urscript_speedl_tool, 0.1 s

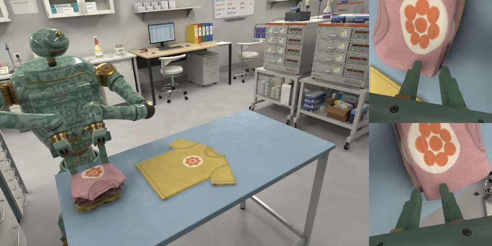R -465 538 758, 37 81 -46, 36 -58 -73, 28. L -362 537 820, 23 82 -53, -41 57 71, 28. Base. Camera 606, -3 43 90, 100 7 0

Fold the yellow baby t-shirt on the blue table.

speedl(in_tool([0.001, -0.002, -0.053, 0.00, 0.00, 0.00]), a=5) # right
rq_move(190) # right
speedl(in_tool([0.009, 0.003, -0.042, 0.00, 0.00, 0.00]), a=5) # left
rq_move(190) # left
set_base([0.000, 0.000, 0.00])
